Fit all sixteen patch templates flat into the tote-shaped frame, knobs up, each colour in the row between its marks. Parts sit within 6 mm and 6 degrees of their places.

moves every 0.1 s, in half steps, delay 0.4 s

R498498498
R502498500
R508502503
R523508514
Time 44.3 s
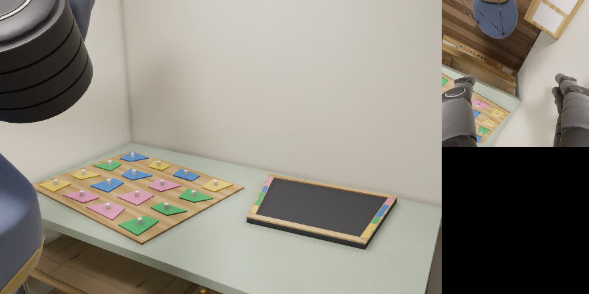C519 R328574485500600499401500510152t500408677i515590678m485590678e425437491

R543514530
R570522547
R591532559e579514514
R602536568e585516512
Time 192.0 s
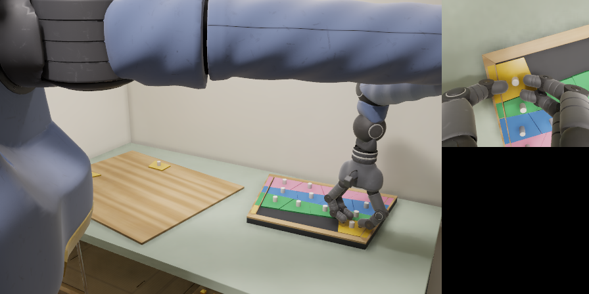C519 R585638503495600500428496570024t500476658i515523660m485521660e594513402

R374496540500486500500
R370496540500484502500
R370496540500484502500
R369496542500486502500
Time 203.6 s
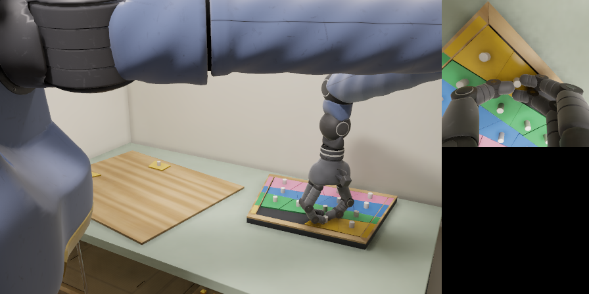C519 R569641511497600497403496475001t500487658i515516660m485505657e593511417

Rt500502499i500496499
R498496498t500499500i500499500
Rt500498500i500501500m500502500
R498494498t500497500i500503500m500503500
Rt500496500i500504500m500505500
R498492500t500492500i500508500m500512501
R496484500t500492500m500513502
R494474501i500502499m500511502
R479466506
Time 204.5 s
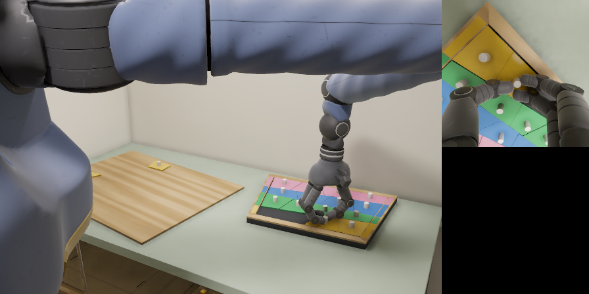C519 R569641511497600497403497475005t500485658i515518661m485507657e593511416

R460466514i500498500m500503501
R431474529498498500500i500499500m500502501e493482552
R405484543e488480579
R386490553e483482595
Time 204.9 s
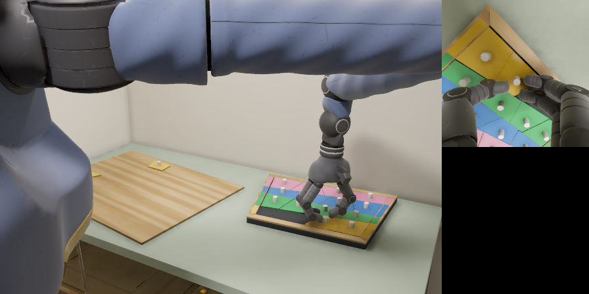C519 R568638511497600498403497475022t500477658i515524660m485520659e593510416

R376496554500498502500e476486602
R374496554
R372498554500498502500
R370498556e457492614
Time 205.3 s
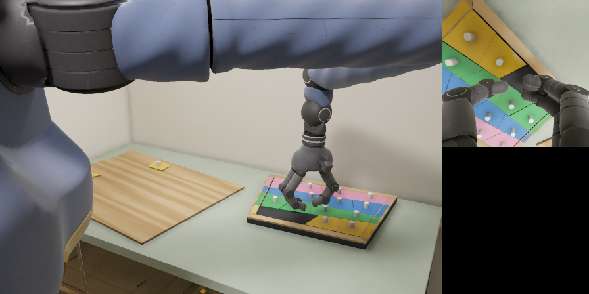C519 R552633519497600497403497474023t500476658i515523660m485522660e591506431

R372496556502498500500
R372496556502496500500
R372496554e439504607
R374496556500498502500e431498608
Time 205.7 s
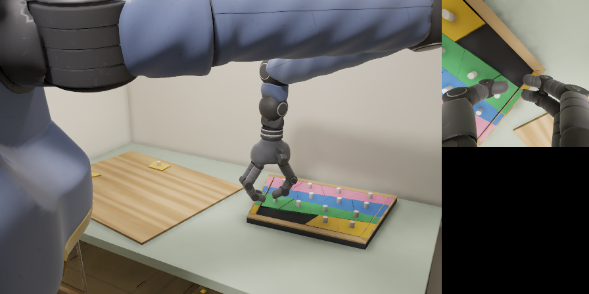C519 R525633531497600497404496473023t500476658i515523660m485522660e583504456

R372496556e423502607
R372494556e420506601
R374498554502498502500e419508593
R372496556502496502500e413508590
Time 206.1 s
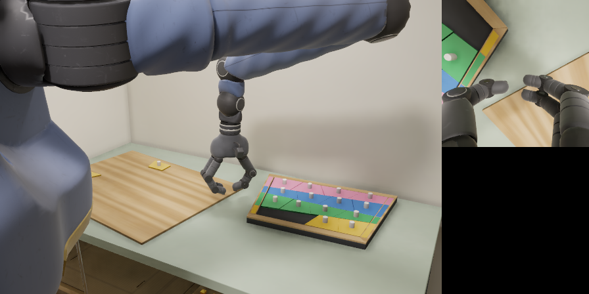C519 R498633543497600497404497471023t500476658i515523660m485522660e569503481

R372496556e403510589
R372498554e404512581
R374494556502498500500e398508577
R374496554e393512572
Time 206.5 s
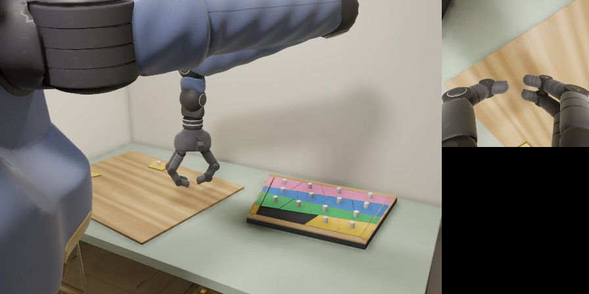C519 R470633556497600496405496470023t500476658i515523660m485522660e550503503

R372494556502498500500e393514566
R372500554e388514561
R374498556502498500500e384514555
R374496554502496502500e385514547
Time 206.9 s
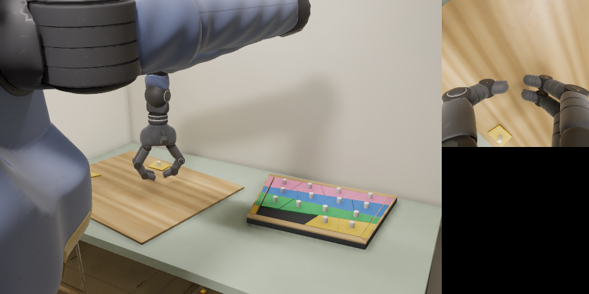C519 R443633569497600496405496469023t500476658i515523660m485522660e527505521

R378498552e383512541
R387494549502498500500
R397498544
R410498537
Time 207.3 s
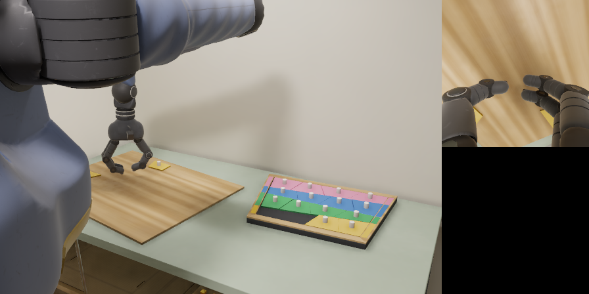C519 R416633581497600496406496467023t500476658i515523660m485522660e501508533

R425498531
R443500525502498500500
R458504518
R473508509
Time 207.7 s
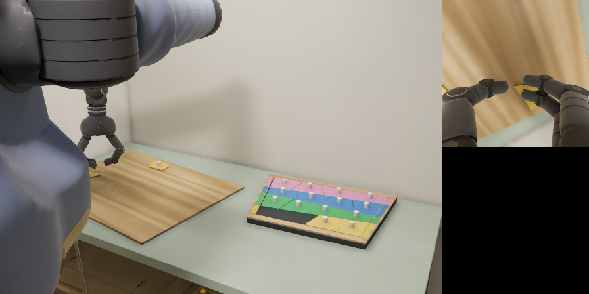C519 R392633592497600495406495466023t500476658i515523660m485522660e477509539

R483512504
R494512501
R496512500
R498510498
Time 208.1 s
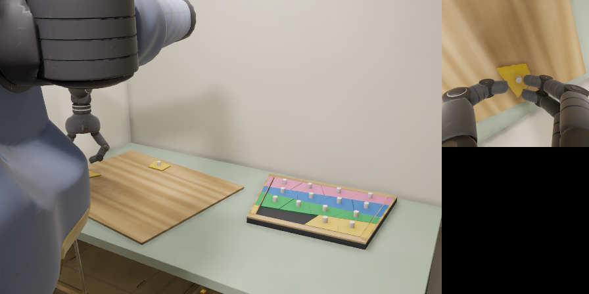C519 R381634597497600495406495465023t500476658i515523660m485522660e466511541

R498508498
R498502498
hold
hold
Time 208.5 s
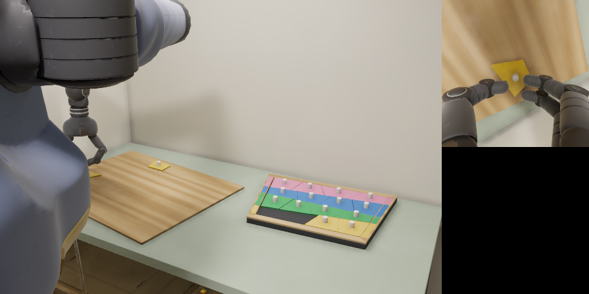C519 R379637598497600496406495465023t500476658i515523660m485522660e465513541

hold
hold
R498508498t500505501i500495500m500495500
R498518498
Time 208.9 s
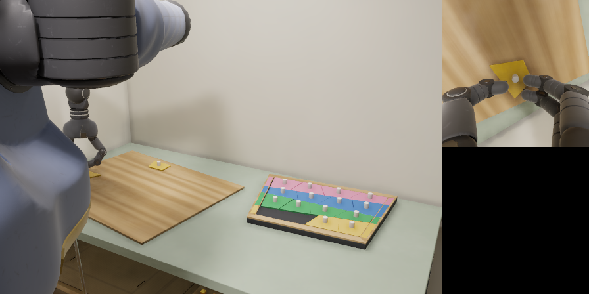C519 R379638598497600496406495465023t500476658i515523660m485522660e465514541

R496522498i500495500m500495500e490514497
R498520498502500500500t500504500i500495500m500495500
R498512498i500495500m500495500
R498504498t500503500i500495500m500495500
Rt500503500i500498500m500495500
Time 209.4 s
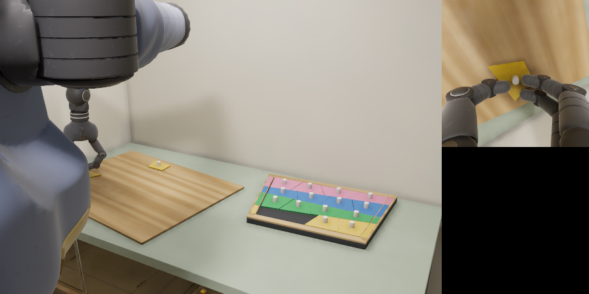C519 R379642598496600496406495465015t500481659i515518660m485518660e464516541

Rt500504500i500501500m500495500
Rt500499500m500495500
Rt500500499i500497499m500500499
Rt500501498i500494498m500499498
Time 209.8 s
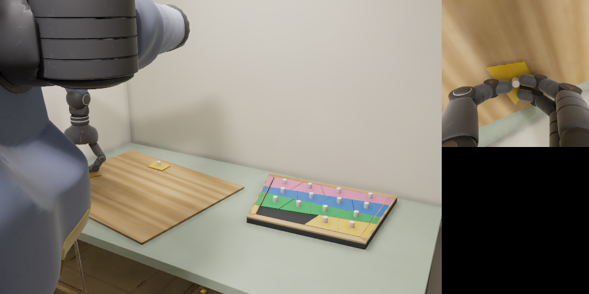C519 R379643598496600497406495465007t500484659i515514660m485512660e464516541

Rt500504498i500493497m500498498
R498496498
R500484498i500495498
R502468496i500494498
R517452490t500505498m500499500
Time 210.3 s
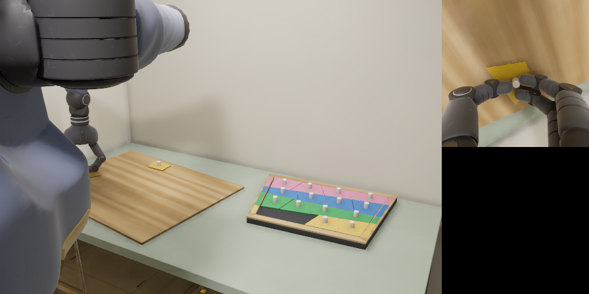C519 R379644598496600497406495465004t500485658i515514660m485509659e464517541

R534448481
R565460468498498500500i500493497m500499500
R589480456498496500500t500505497
R608492448t500506497i500492496m500498499e611484477
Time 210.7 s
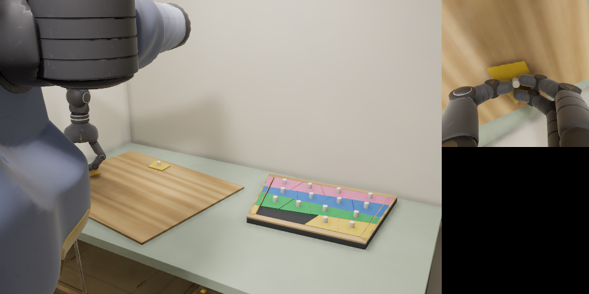C519 R380639597496600497406495465003t500485658i515514660m485507658e467513541

R616496443498496500500e617482471
R620496441498496500500e622488464
R620498441498496500500e617494457
R622500440498496500500e613494451
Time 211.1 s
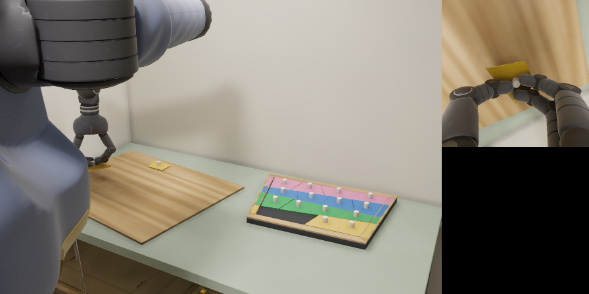C519 R396633590496600497407496464002t500486658i515514661m485506658e488508537

R620498441498496500500
R620496441498496500500
R620500441498496498500
R620498441498496498500e599494431
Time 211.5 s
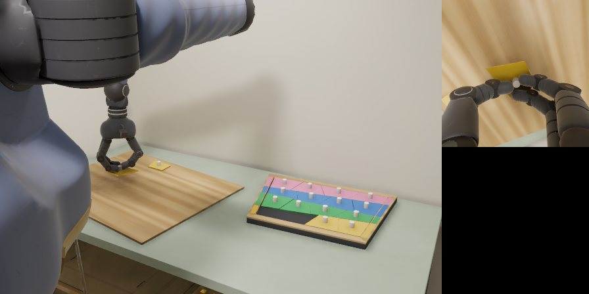C519 R422633578496600497408495461001t500486658i515514661m485505657e515505527

R620498441498496500500e600488423
R622496442498496500500
R620496441498496500500
R620498441498496498500
